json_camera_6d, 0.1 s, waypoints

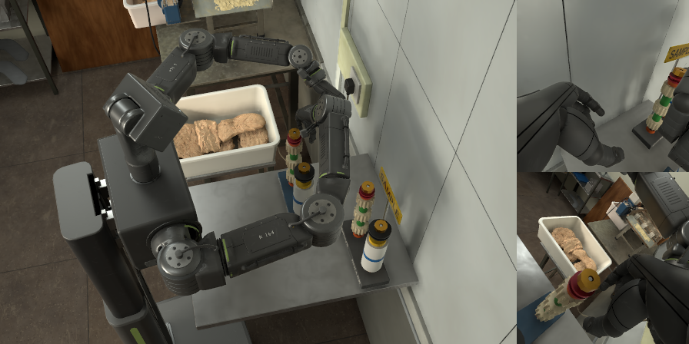R 129 -106 1568, 4 59 81, -49 -70 53, 26, tips 12 12 104, 13 64 105, 5 37 62, -8 33 56, -18 32 50. L 208 -142 1611, -3 98 17, -100 -5 8, 32, tips 12 -9 104, 12 -70 105, 6 -37 62, -9 -34 55, -18 -33 49. Base. Camera 1476, -4 -59 -81
{"right": {"position": [0.129, -0.106, 1.568], "rotation": [-0.873, 0.413, -0.259, -0.486, -0.695, 0.530], "gripper": 0.026, "thumb": [0.012, 0.012, 0.104], "index": [0.013, 0.064, 0.105], "middle": [0.005, 0.037, 0.062], "ring": [-0.008, 0.033, 0.056], "little": [-0.018, 0.032, 0.050]}, "left": {"position": [0.208, -0.142, 1.611], "rotation": [-0.090, 0.168, -0.982, -0.995, -0.045, 0.083], "gripper": 0.032, "thumb": [0.012, -0.009, 0.104], "index": [0.012, -0.070, 0.105], "middle": [0.006, -0.037, 0.062], "ring": [-0.009, -0.034, 0.055], "little": [-0.018, -0.033, 0.049]}, "base": [0.000, 0.000, 0.000]}

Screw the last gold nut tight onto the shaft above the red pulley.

{"right": {"position": [0.104, -0.107, 1.570], "rotation": [-0.873, 0.415, -0.255, -0.486, -0.695, 0.530], "gripper": 0.026, "thumb": [0.012, 0.012, 0.104], "index": [0.013, 0.066, 0.105], "middle": [0.005, 0.037, 0.061], "ring": [-0.008, 0.034, 0.055], "little": [-0.018, 0.034, 0.049]}, "left": {"position": [0.207, -0.143, 1.611], "rotation": [-0.094, 0.168, -0.981, -0.995, -0.050, 0.087], "gripper": 0.032, "thumb": [0.012, -0.009, 0.104], "index": [0.012, -0.070, 0.105], "middle": [0.006, -0.036, 0.061], "ring": [-0.009, -0.034, 0.055], "little": [-0.018, -0.033, 0.049]}, "base": [0.000, 0.000, 0.001]}
